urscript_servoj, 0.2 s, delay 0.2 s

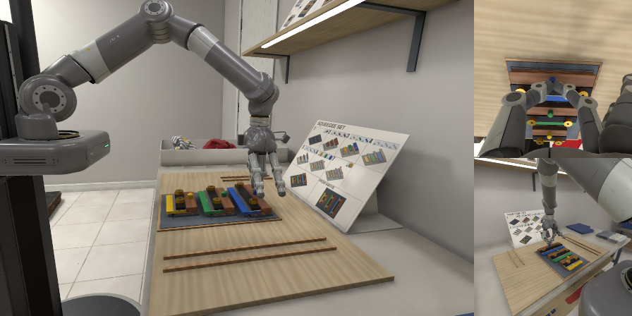R joints -29 47 -47 96 23 65 35, 639 -38 85, 0 0 -100, 9 -100 0, 0, tips 0 -12 176, 30 124 157, 0 9 179, -30 124 157. Torso joints 733. Base. Camera 449 -776 341, 16 96 -23, 99 -16 4
servoj([-0.5126, 0.8260, -0.8159, 1.6741, 0.4065, 1.1262, 0.6033])
rq_move(255)
set_thumb([0.000, -0.012, 0.176])
set_index([0.030, 0.124, 0.157])
set_middle([0.000, 0.009, 0.179])
set_ring([-0.030, 0.124, 0.157])
set_torso([0.733])
set_base([0.000, 0.000, 0.0000])

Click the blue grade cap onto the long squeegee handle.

servoj([-0.5022, 0.8483, -0.8002, 1.6744, 0.4311, 1.1022, 0.6011])
set_thumb([0.000, -0.008, 0.175])
set_index([0.030, 0.114, 0.165])
set_middle([0.000, 0.000, 0.175])
set_ring([-0.030, 0.117, 0.163])
set_base([0.000, 0.000, 0.0003])
